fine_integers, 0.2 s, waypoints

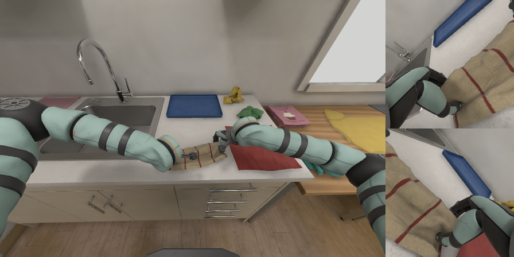R 509 -113 924, -2 5 -100, 95 30 -1, 34, tips 13 17 104, 18 63 105, 4 64 105. L 447 81 924, 2 -5 -100, -95 -31 0, 25, tips 13 -23 103, 18 -60 105, 4 -62 105. Base. Head 0 35. Camera 153 0 1365, 73 0 -68, 0 -100 0
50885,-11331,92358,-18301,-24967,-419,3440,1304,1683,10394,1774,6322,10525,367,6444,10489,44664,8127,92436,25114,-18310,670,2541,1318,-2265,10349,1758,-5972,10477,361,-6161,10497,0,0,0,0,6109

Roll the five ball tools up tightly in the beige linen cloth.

50890,-11307,92369,-18299,-24966,-420,1826,1353,2744,10238,1774,5597,10428,367,6047,10389,44742,8092,92429,25078,-18273,593,3521,1221,-1542,10458,1757,-6280,10489,355,-6310,10453,-10,-9,-4,6,6105
